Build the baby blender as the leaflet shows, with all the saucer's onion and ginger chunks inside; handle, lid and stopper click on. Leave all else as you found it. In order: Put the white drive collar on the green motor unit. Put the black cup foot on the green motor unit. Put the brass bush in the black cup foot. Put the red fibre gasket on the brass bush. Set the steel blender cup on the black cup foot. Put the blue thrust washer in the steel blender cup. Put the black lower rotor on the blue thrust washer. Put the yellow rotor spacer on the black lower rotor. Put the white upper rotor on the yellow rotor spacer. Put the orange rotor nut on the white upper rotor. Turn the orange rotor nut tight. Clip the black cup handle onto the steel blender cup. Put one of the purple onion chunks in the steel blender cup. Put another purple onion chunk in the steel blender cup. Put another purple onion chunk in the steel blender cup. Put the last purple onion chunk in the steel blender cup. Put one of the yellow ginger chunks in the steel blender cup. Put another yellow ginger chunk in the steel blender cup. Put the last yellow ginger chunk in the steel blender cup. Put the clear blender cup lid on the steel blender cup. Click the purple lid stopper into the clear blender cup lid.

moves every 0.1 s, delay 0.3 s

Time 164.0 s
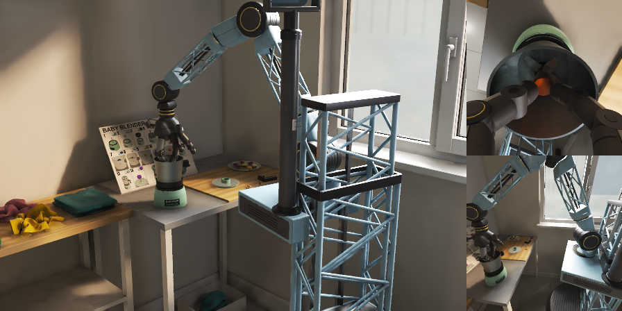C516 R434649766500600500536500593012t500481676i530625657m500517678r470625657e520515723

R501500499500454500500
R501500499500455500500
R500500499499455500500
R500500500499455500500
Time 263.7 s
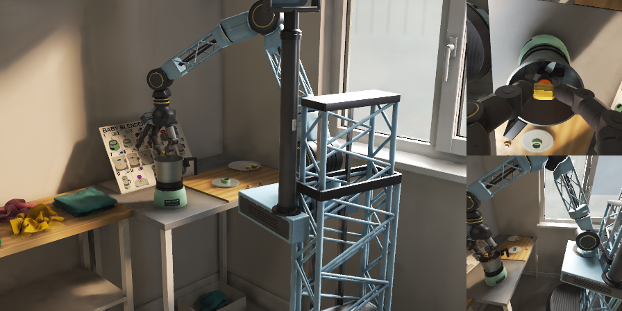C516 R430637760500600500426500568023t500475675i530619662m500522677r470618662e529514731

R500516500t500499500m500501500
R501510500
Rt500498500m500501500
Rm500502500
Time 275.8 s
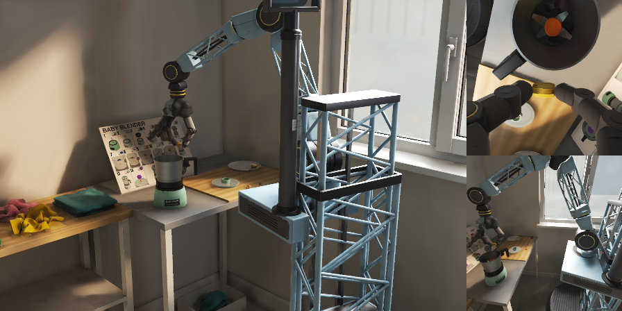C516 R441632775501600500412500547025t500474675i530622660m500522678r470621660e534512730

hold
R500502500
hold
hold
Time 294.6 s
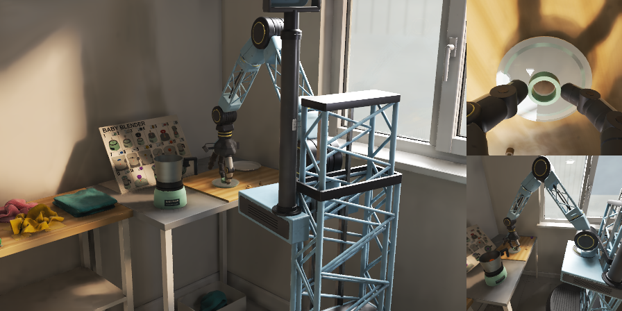C516 R489684821500600500466500594037t500469676i530624658m500529678r470624658e533528758

Rt500508498i500492506m500488497r500492506
Ri500492506r500492506
Ri500492505r500492505
Ri500492505r500492505
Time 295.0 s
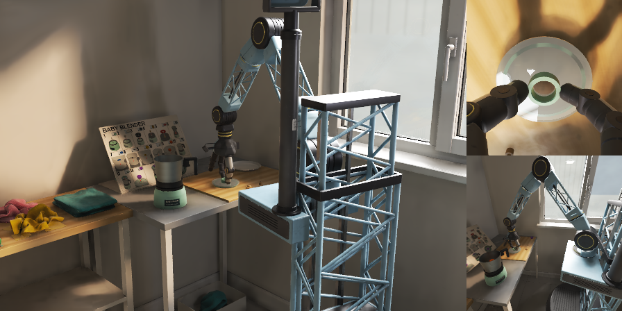C516 R489684821500600500466500594035t500470676i530614665m500528678r470614665e533528758

Ri500492505r500492505
Ri500492505r500492505
Ri500492505r500492504
R501499500
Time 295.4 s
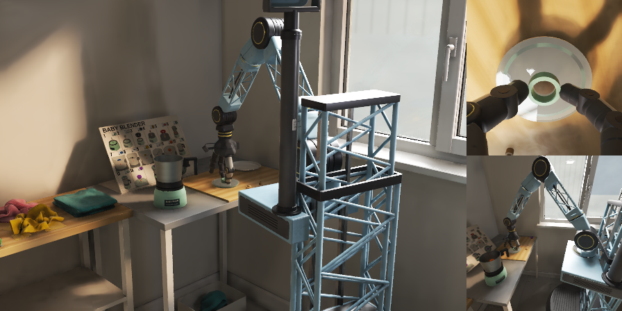C516 R489684821500600500466500594035t500470676i530606671m500528678r470606671e533528758

hold
Ri500499500r500496502
R500500500
R500497500
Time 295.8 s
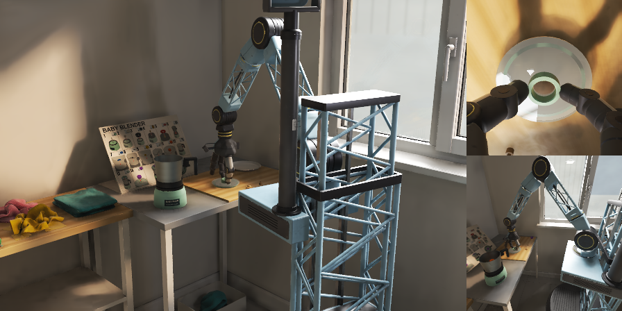C516 R489683821500600500466500594034t500470676i530598675m500528678r470597675e533528758

R500490500i500498501
R500477500
R500463500
R499450499
R498441499
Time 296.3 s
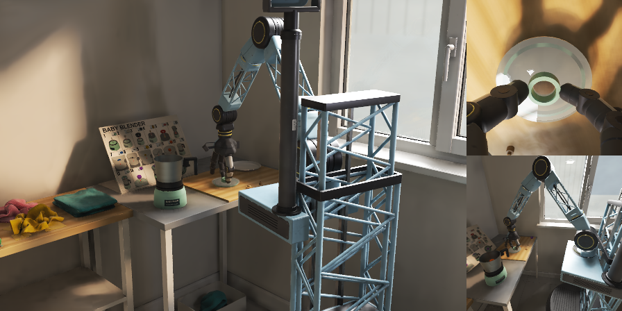C516 R489679821500600500466500594034t500470676i530597676m500528678r470595677e534525756

R493439493
R485442484
R475450473499499500500
R467459465
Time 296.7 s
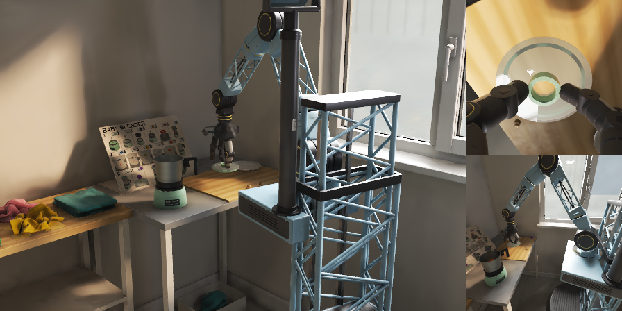C516 R488656820500600501466499594034t500470676i530596676m500528678r470595677e540516743

R462468459
R459476455
R458482454
R457486454
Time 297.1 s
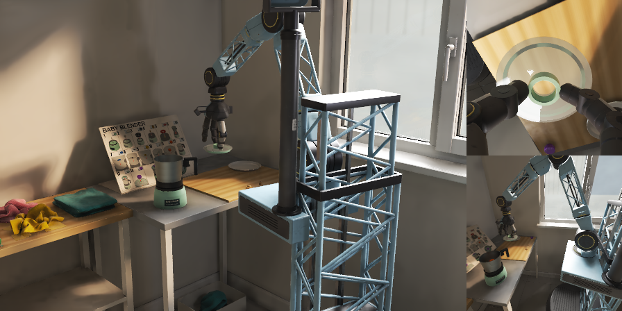C516 R477639808500600500465500594034t500470676i530596676m500528678r470595677e541510729

R457489453
R457492453
R460497455
R465503461e489503498
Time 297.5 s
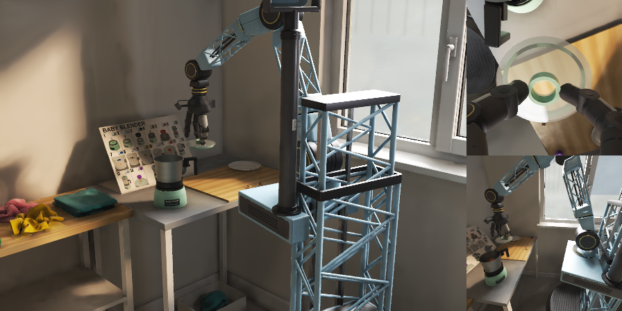C516 R457631786500600500465500594034t500470676i530596676m500528678r470595677e537508721

R475509472
R487513486
R496511495500499501500
R499505499
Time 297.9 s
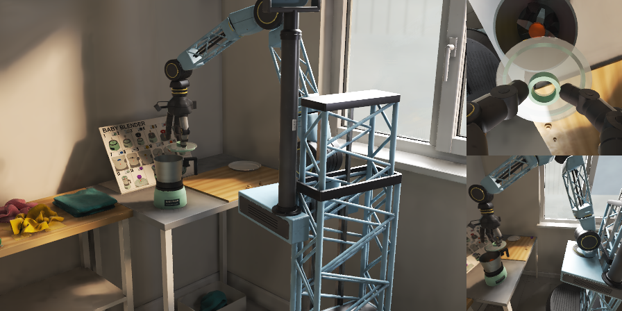C516 R443631770501600500465500594034t500470676i530596676m500528678r470595677e532509720

hold
hold
hold
R496500499499500500500
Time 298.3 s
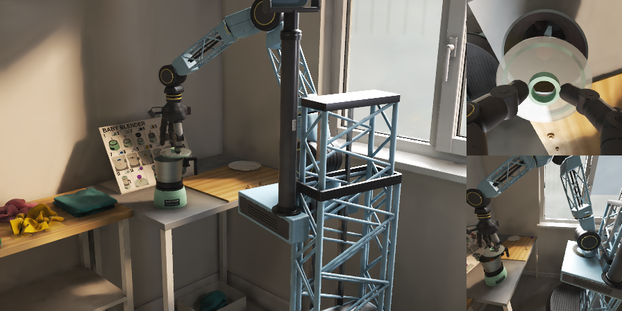C516 R441635768500600500465500594034t500470676i530596676m500528678r470595677e531510720

R491501497
R485503495
R483503493
R488505495
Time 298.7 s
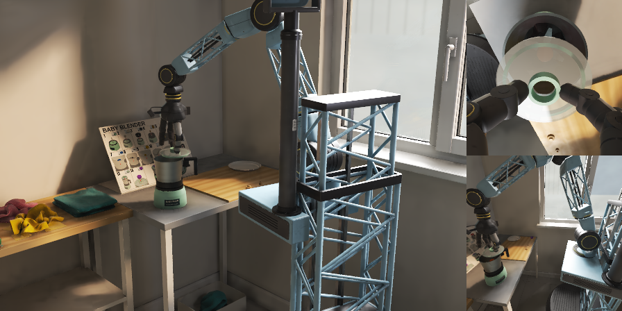C516 R438635767500600499465500594034t500470676i530596676m500528678r470595677e530510721

R495508498
R499509500
R500508500
hold
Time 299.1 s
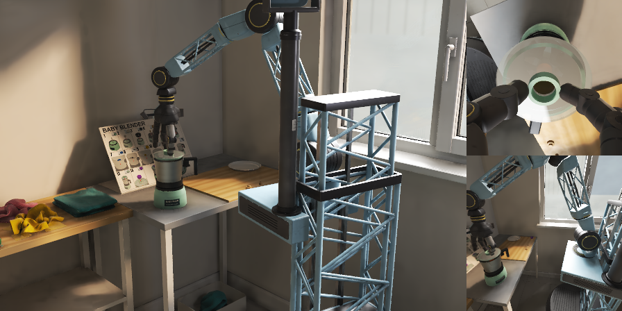C516 R434637765500600500465500594034t500470676i530596676m500528678r470595677e526512723

hold
hold
hold
R500502500
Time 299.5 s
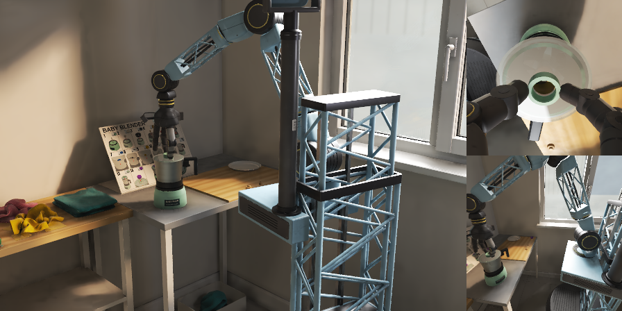C516 R434639765500600500465500594034t500470676i530596676m500528678r470595677e525513723

R500504500
R500506500
R500507500
R500508500
hold
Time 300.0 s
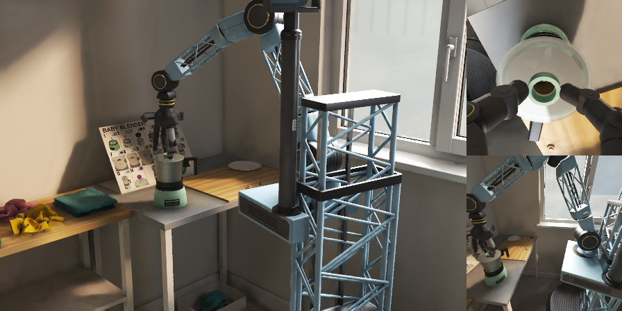C516 R434640765500600500465500594034t500470676i530596676m500528678r470595677e525513723

hold
R501502500
R501499500t500506499i500499500m500492498
R500498500t500502499i500499500m500497499
Rt500499500i500501500m500501500
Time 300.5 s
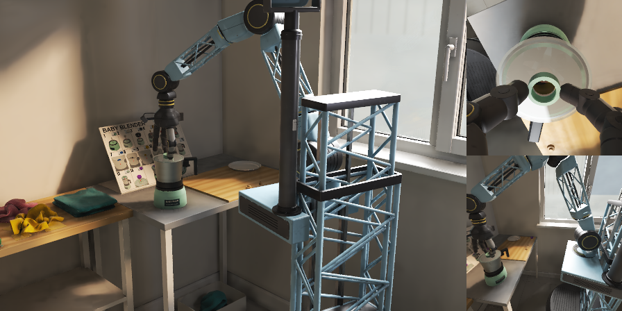C516 R434640765500600499465501594034t500470675i530596676m500527677r470595677e525513723

R500499500i500501500
Rt500499500
Rt500499500m500501500
Rt500498500m500502500
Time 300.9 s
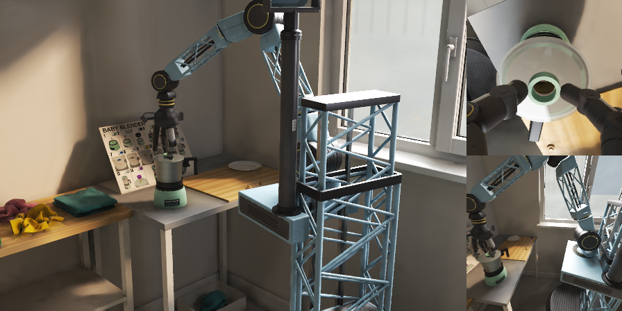C516 R434639765500600500465500594038t500468676i530596676m500529678r470595677e525513723

hold
Ri500503498r500504498
Rt500499500i500515491m500501500r500516491
Ri500521487m500501500r500520488
Rt500499500i500519487m500501500r500519488
Ri500515489r500515490
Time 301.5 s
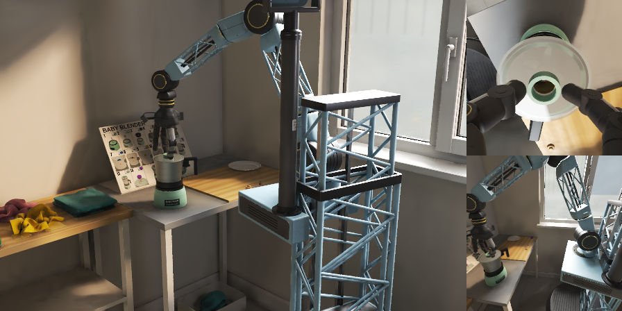C516 R434639765500600500465500594041t500466676i530600674m500531678r470599674e525513723

Ri500509493r500511492
Ri500506495r500507494
R500499500t500499500m500501500
R500493500i500502498r500502498
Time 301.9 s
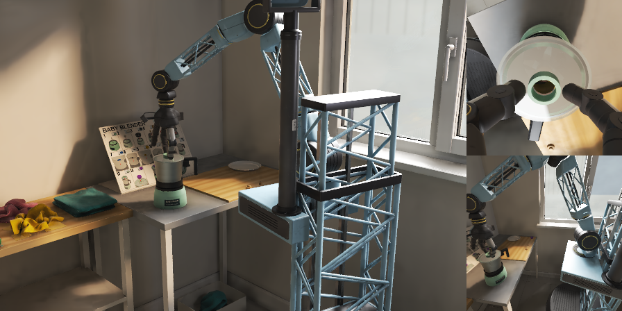C516 R434639765500600500465500594043t500466676i530622660m500532678r470621660e525513723

R500485500r500504496
R501478500500499500500
R502476501500497499500
R508483506500497499500r500503497
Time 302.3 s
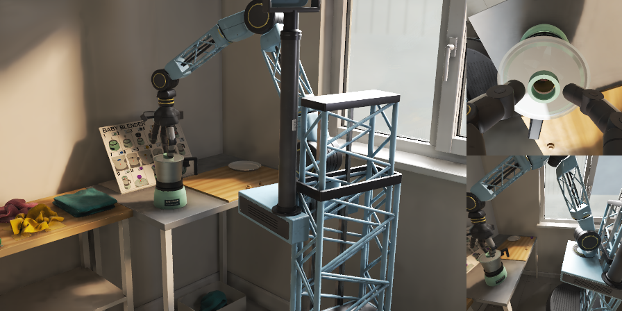C516 R434635765500600500464500593044t500465676i530624657m500533678r470622660e526512722

R517494512500498500500
R532504521499498500500
R543510529499496500500r500503497
R550515534500491500500
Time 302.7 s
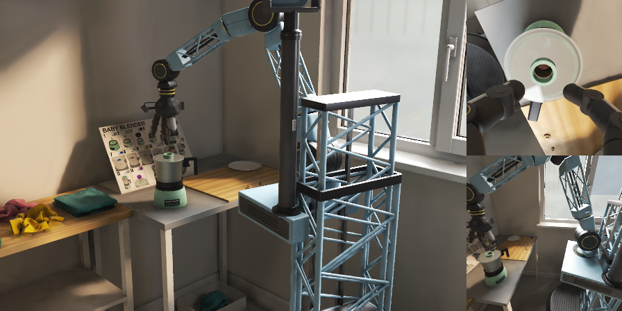C516 R437630768500600500461500592044t500465676i530624657m500533678r470621660e530510720

R552517536500485500500
R552519536500483500500r500503497
R553519536500485500500
R553520536501487500500
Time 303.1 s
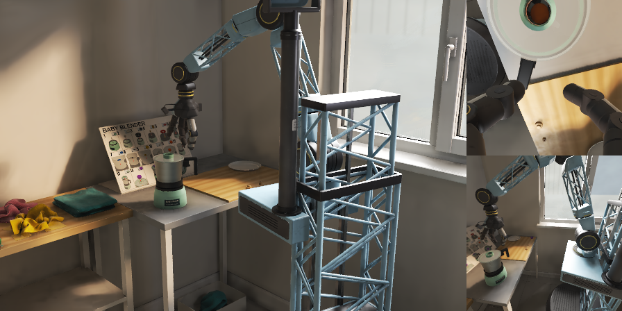C516 R457635781500600499449501586044t500465676i530625657m500533678r470620661e538508722

R553520536501488499500r500503497
R552521535500488499500
R552521535500489500500r500506494
R552521536501489500500
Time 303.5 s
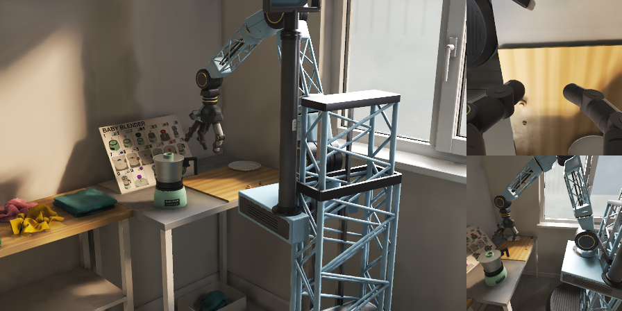C516 R483645799500600499431500572044t500465676i530625657m500533678r470618663e544509727

R553520536501489499500e517507524
R552521535500489499500
R553521536500489500500
R552521535501488500500
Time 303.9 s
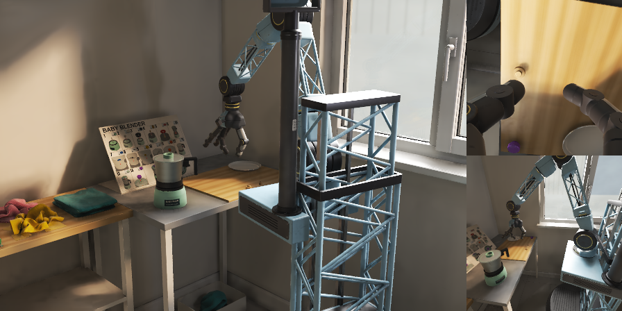C516 R502653812500600500421500561044t500465676i530625657m500533678r470619662e550511736

R552521535501486500500
R552521535500483500500
R551522536500482500500
R551522536501486500500e518517527
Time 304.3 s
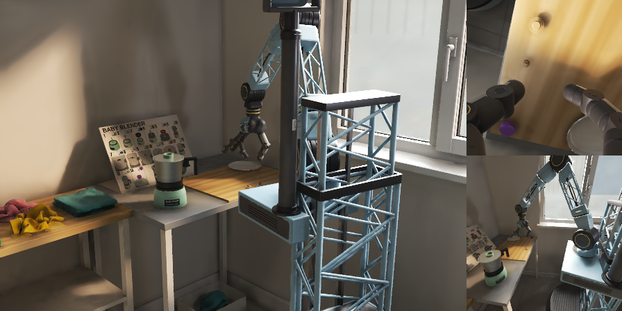C516 R527663829500600499410500543044t500465676i530625657m500533678r470619662e559516748

R551522534501490499500e512518525
R546521531501494499500e505517523
R539519526e504516521
R526514518e501511515
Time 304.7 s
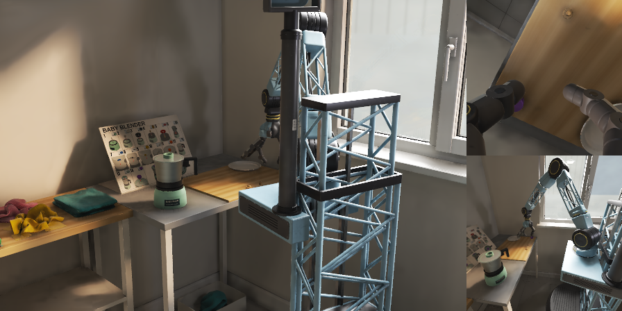C516 R549673844500600499403500524044t500465676i530625657m500533678r470619662e568524761

R515510510e499508509
R505505504
R501501501
hold
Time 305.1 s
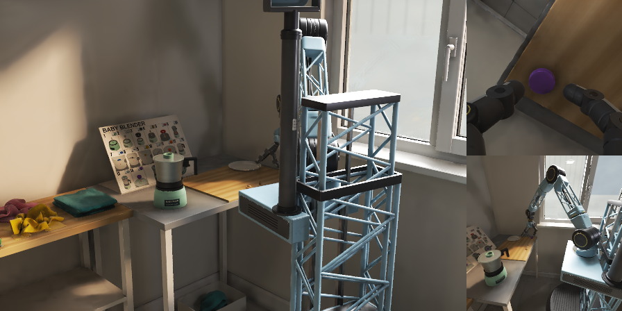C516 R559678851500600499403500523044t500465676i530625657m500533678r470619662e569530768

R500499500500499500500
R500500500
R500500500500500500500
hold
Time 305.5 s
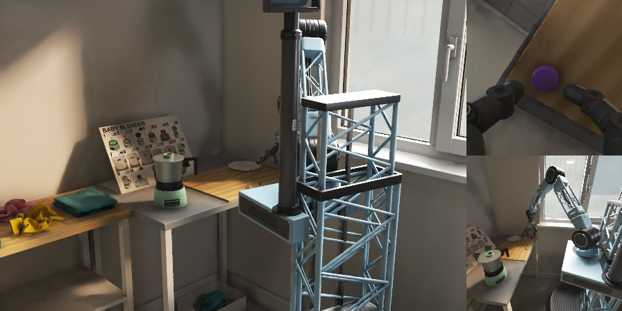C516 R559678851500600500403500523044t500465676i530625657m500533678r470619662e569530768

R500503500
R500508500
R499513499
R499515499
R500513500
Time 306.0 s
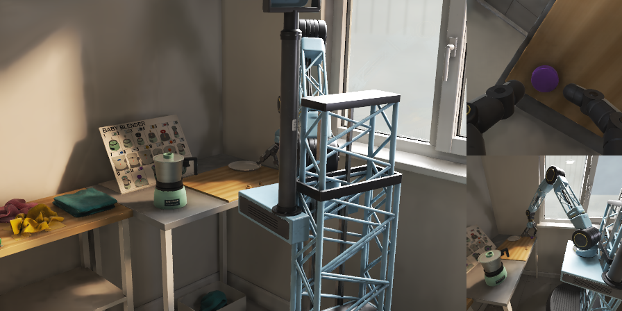C516 R559680852500600500403500523044t500465676i530625657m500533678r470619662e569531769

R500509500
hold
hold
Rt500501500m500499500
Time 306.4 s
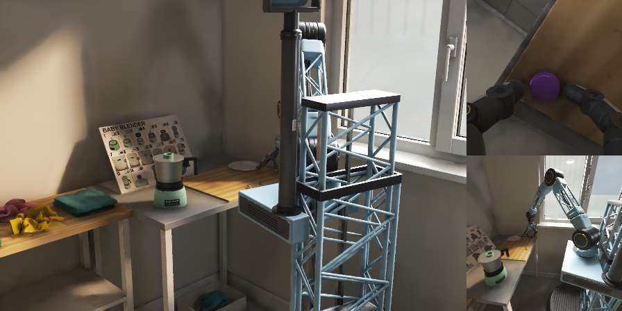C516 R559685851500600500403500523044t500465676i530625657m500533678r470619662e569533771

Rt500505500m500495500
Rt500508500m500492500
hold
Rt500503499i500498502m500495499r500505496
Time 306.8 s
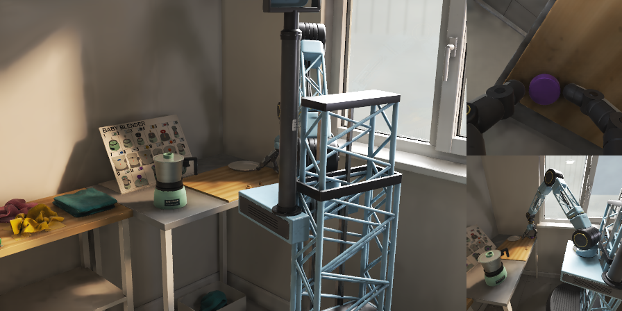C516 R559685851500600500403500523042t500466676i530625657m500532678r470619662e569533771

Rt500505498i500494505m500491497r500502499
Rt500507498i500493506m500488496r500496503
Ri500492506m500489497r500492506
Rt500507498i500492506r500492506
